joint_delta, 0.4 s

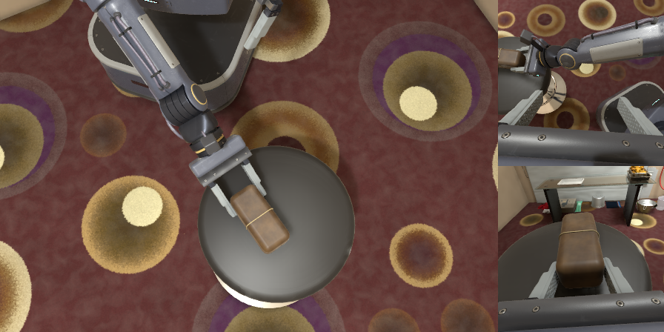R joints -47 93 0 43 20 -4 -34, 554 429 579, 52 73 -44, 81 -58 0, 60. L joints 66 -26 22 119 29 68 -91, 311 320 800, 44 -30 -85, -56 -83 0, 110. Torso joints 210. Camera 717 501 1446, -26 -10 -96, -33 94 -1

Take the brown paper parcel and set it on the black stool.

R507525508475492499498518 L500501500500500500500500
